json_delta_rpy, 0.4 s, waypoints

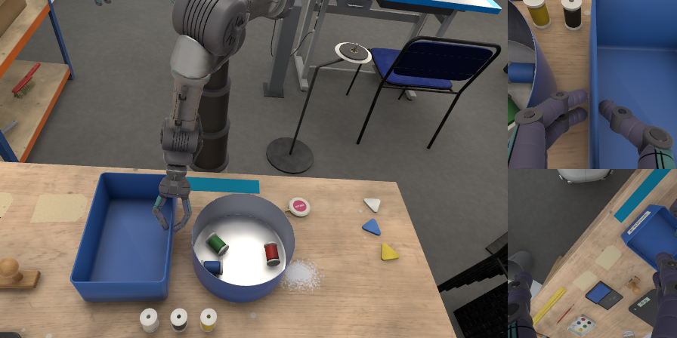R 324 34 395, 0 0 -100, 0 100 0, 83, tips 0 -50 96, 8 49 97, -8 49 97. L 396 315 79, 53 48 -70, 67 -74 1, 8, tips 0 10 95, 8 -9 95, -8 -8 95. Camera 588 600 658, -54 -36 -76, -67 73 13

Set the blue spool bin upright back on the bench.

{"right": {"position": {"x": -0.1, "y": 0.0, "z": -0.1}}, "left": {"position": {"x": -4.0, "y": -2.2, "z": 38.2}, "grip": 0.24, "thumb": {"thumb_x": 0.0, "thumb_y": 6.9, "thumb_z": 1.4}, "index": {"index_x": 0.0, "index_y": -7.7, "index_z": 1.4}, "middle": {"middle_x": 0.0, "middle_y": -8.0, "middle_z": 1.7}}}
